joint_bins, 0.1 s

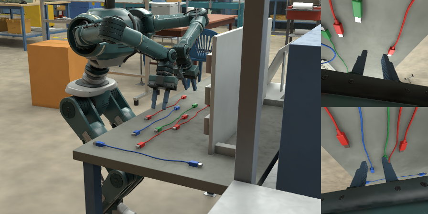R joints 105 37 -121 116 -98 92 -19, 403 -241 74, 6 -47 -88, 99 10 1, 34. L joints 101 12 -114 103 -88 95 -6, 394 95 73, 4 47 -88, -100 8 -1, 34. Torso joints 310. Base. Camera 1134 -1652 555, -44 85 -29, 89 46 0

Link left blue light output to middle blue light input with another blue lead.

128 130 127 130 126 127 130 78 127 126 128 126 129 129 131 78 128 128 128 128
